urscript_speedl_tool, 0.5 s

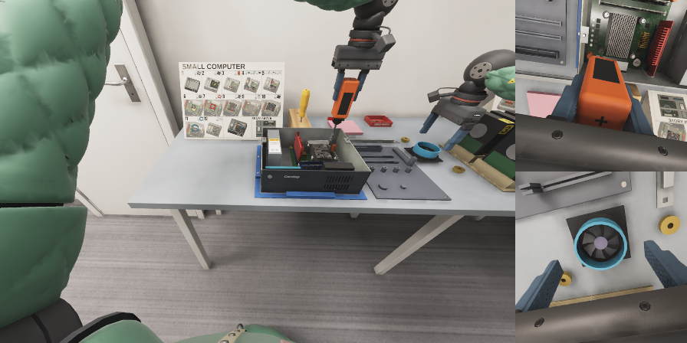R 616 313 522, 0 100 0, 2 0 100, 100. L 257 173 528, 0 100 0, -99 0 12, 42. Base. Camera 393, 0 67 75, 100 1 0

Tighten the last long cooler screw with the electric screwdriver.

speedl(in_tool([0.000, 0.000, 0.000, 0.00, 0.00, 0.00]), a=5) # right
rq_move(23) # right
speedl(in_tool([0.028, 0.022, -0.044, 0.00, -0.01, -0.01]), a=5) # left
rq_move(182) # left
set_base([0.000, 0.000, 0.000])
